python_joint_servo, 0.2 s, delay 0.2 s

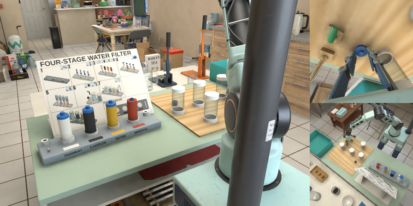R joints 26 40 -23 92 24 38 -15, 483 -413 40, 19 -18 -96, 70 72 0, 33. Torso joints 346. Base. Camera -300 415 483, 81 -43 -39, -47 -88 -2
arm.servo_j([0.451, 0.692, -0.406, 1.602, 0.413, 0.655, -0.266])
arm.gripper.move(0.033)
torso.move(0.346)
base.move(0.000, 0.000, 0.000)

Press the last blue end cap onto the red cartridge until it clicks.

arm.gripper.move(0.000)
